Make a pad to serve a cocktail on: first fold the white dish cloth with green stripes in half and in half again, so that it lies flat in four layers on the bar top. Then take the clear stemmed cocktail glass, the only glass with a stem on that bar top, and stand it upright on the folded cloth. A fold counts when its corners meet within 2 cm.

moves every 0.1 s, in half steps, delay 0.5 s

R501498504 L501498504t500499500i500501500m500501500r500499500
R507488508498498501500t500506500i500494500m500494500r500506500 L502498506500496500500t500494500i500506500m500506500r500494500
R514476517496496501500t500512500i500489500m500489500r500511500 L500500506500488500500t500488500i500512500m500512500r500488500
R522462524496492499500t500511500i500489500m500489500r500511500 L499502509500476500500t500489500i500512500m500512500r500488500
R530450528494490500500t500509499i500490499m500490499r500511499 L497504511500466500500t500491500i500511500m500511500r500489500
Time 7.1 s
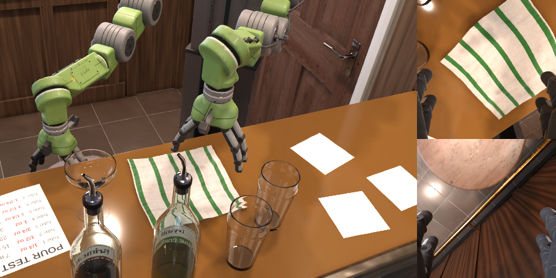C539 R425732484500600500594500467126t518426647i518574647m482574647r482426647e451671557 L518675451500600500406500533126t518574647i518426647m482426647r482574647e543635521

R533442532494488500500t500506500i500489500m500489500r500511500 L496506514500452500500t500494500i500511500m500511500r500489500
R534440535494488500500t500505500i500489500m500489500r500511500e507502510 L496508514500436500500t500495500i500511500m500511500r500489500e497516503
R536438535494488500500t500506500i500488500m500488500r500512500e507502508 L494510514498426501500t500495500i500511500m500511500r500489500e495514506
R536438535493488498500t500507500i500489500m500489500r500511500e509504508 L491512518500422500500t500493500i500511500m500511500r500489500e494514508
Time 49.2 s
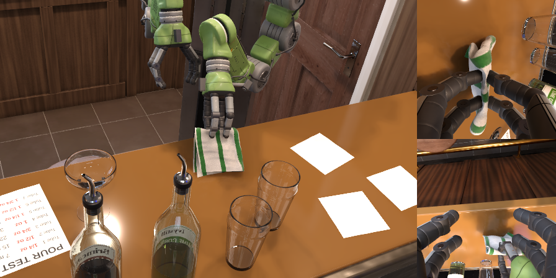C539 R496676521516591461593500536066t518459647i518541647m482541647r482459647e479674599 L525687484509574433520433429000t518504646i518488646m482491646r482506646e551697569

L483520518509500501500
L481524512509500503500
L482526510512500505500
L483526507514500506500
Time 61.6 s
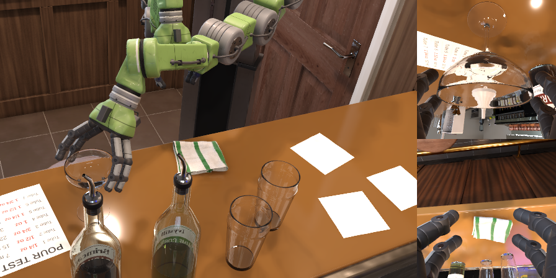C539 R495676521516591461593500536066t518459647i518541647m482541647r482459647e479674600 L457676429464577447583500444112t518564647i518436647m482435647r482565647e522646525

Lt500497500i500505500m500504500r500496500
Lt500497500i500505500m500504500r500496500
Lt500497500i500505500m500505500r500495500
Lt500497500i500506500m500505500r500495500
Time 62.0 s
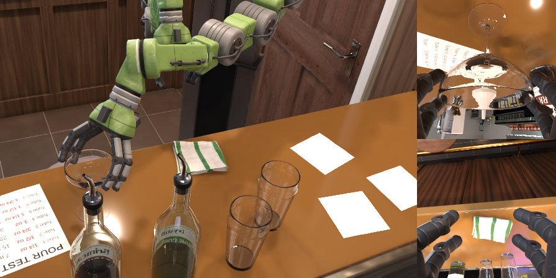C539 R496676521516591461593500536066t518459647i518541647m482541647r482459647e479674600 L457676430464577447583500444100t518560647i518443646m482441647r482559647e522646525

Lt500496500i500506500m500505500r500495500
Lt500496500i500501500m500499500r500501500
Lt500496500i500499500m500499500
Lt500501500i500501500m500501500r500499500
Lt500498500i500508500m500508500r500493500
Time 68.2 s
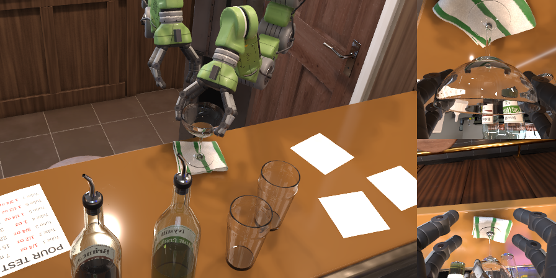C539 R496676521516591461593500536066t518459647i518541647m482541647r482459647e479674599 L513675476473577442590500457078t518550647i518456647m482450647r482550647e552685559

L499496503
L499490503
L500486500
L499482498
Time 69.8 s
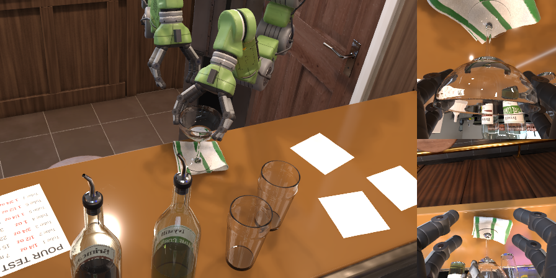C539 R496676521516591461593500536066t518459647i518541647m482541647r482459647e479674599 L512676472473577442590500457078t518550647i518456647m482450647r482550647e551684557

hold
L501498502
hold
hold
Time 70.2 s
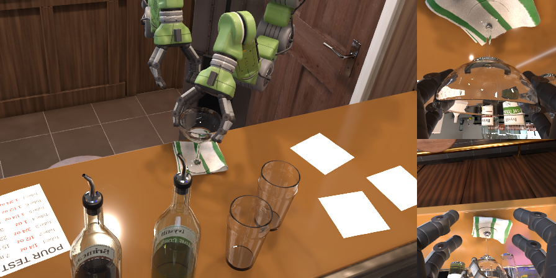C539 R496676521516591461593500536066t518459647i518541647m482541647r482459647e479674599 L512677473473576442590500457077t518549647i518456647m482451646r482549647e552685557

hold
hold
hold
hold
hold
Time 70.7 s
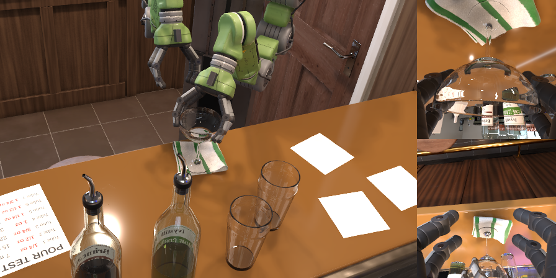C539 R496676521516591461593500536066t518459647i518541647m482541647r482459647e479674599 L512677472473577442590500457077t518549647i518457647m482450647r482550647e551685557

Li500504500m500506501r500496500
Lt500499500i500501500m500502500r500499500
Lt500501500i500499500m500499500r500501500
Lt500502500i500498500m500499500r500501500
Lt500502500i500498500m500498500r500502500
Lt500503500i500497500m500498500r500503500
Lt500506500i500492500m500494500r500506500
Lt500511500i500484500m500489500r500512500
Lt500514500i500481500m500485500r500515500
Lm500490500r500510500
hold
Lt500501500
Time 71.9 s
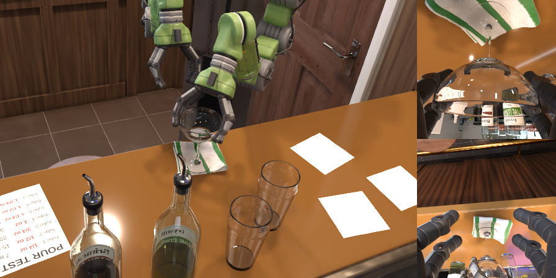C539 R496676521516591461593500536066t518459647i518541647m482541647r482459647e479674599 L512677472473577442590500457085t519554647i518452647m482447647r482553647e551685557

hold
hold
hold
hold
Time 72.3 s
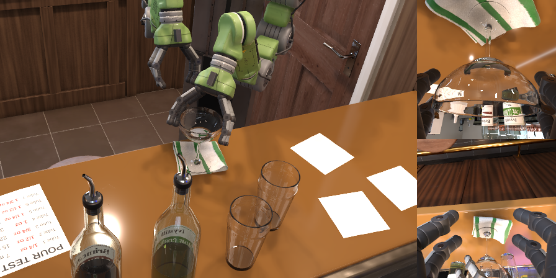C539 R496676521516591461593500536066t518459647i518541647m482541647r482459647e479674599 L512677472473577442590500457117t519567647i518434647m482433647r482567647e551685557

L504488511
L509478522
L512466532
L516458537
L516452539
L516454537
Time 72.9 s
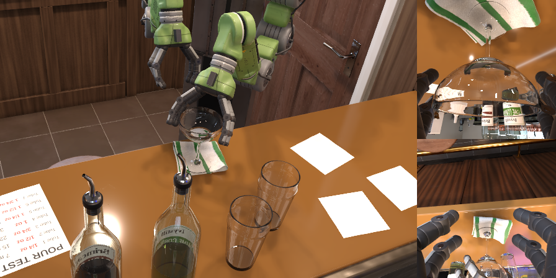C539 R496676521516591461593500536066t518459647i518541647m482541647r482459647e479674599 L512677473473577442590500457118t519567647i518434647m482433647r482567647e552685557

L515458533
L511464530
L508478518
L502492508
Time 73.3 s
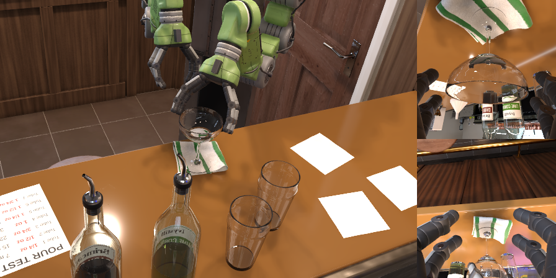C539 R496676521516591461593500536066t518459647i518541647m482541647r482459647e479674599 L515669479473576442590500457118t519567647i518434647m482433647r482567647e553681559

hold
hold
hold
hold
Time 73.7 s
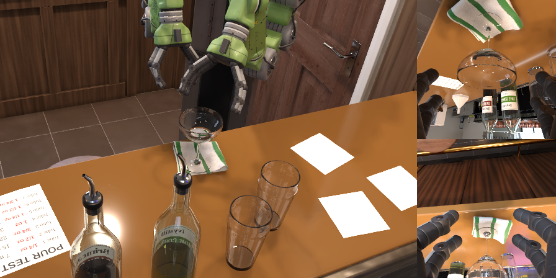C539 R496676521516591461593500536066t518459647i518541647m482541647r482459647e479674599 L518661486473576442590500457118t519567647i518434647m482433647r482567647e553676561

hold
hold
hold
hold
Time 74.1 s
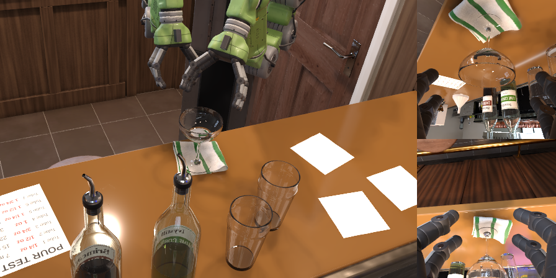C539 R496676521516591461593500536066t518459647i518541647m482541647r482459647e479674599 L518661486473577442590500457118t519567647i518434647m482433647r482567647e553676561

hold
hold
hold
hold
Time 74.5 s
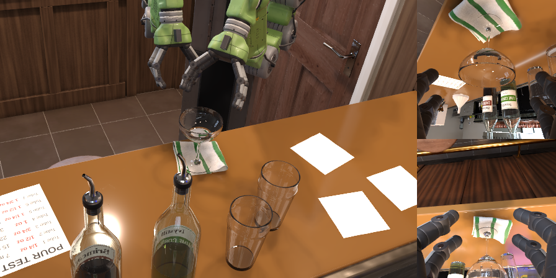C539 R496676521516591461593500536066t518459647i518541647m482541647r482459647e479674599 L518661486473577442590500457118t519567647i518434647m482433647r482567647e553676561

hold
hold
hold
hold
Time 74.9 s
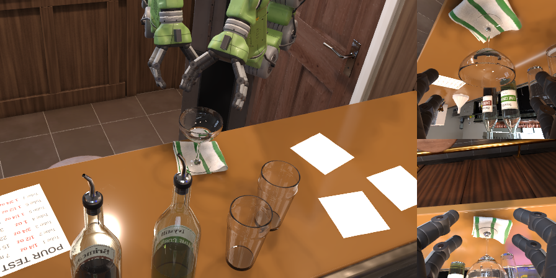C539 R496676521516591461593500536066t518459647i518541647m482541647r482459647e479674599 L518661486473577442590500457118t519567647i518434647m482433647r482567647e553676561

done
